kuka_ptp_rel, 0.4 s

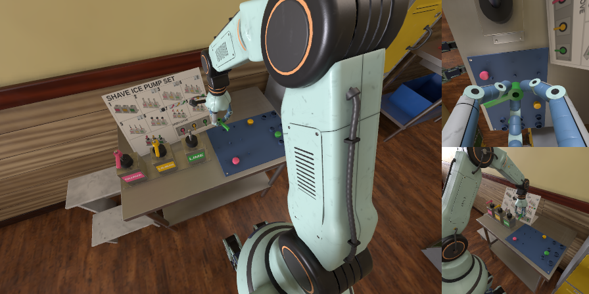R joints -3 21 100 -1 51 41, 482 22 181, 0 -1 -100, 80 -60 0, 17, tips 0 -15 146, 14 8 146, -16 9 146. Torso joints 274. Base. Head -21 57. Camera 38 185 703, 51 -20 -84, -36 -93 0

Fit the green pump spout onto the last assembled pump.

PTP_REL {A1 -9.75, A2 -2.99, A3 -3.52, A4 -1.74, A5 6.42, A6 25.43}
GRIP(2.0)
